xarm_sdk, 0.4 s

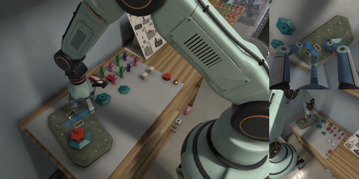R 509 138 899, -3 1 -100, -22 97 2, 50, tips 0 -34 146, 28 16 146, -28 16 146. Base. Camera 73 374 1516, 40 -52 -75, -79 -61 0
arm.set_servo_cartesian([509.1, 137.9, 899.3, 178.9, -1.5, -167.0])
arm.set_gripper_position(299)
arm.move_thumb(0.0, -34.0, 146.2)
arm.move_index(28.2, 16.2, 146.1)
arm.move_middle(-28.1, 16.1, 146.2)
base.move(0.0, 0.0, 0.0)

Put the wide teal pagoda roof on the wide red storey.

arm.set_servo_cartesian([550.2, 43.2, 868.4, 179.7, -0.2, -175.5])
arm.set_gripper_position(311)
arm.move_thumb(0.0, -34.2, 147.2)
arm.move_index(29.7, 16.5, 146.3)
arm.move_middle(-29.4, 16.3, 146.4)
base.move(-0.2, 0.0, 0.0)
